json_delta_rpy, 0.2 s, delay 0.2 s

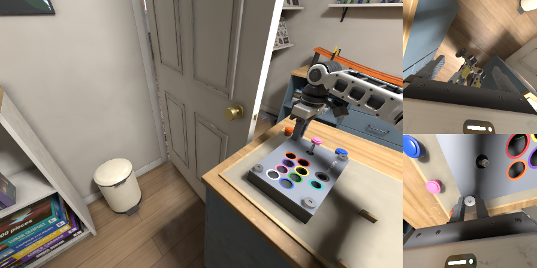R 451 -498 70, 0 0 -100, -28 96 0, 24. L 250 359 195, 0 0 -100, 71 -70 0, 110. Base. Camera 122 -29 417, 76 -27 -59, -34 -94 0

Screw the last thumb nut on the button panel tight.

{"right": {"grip": 0.35}}
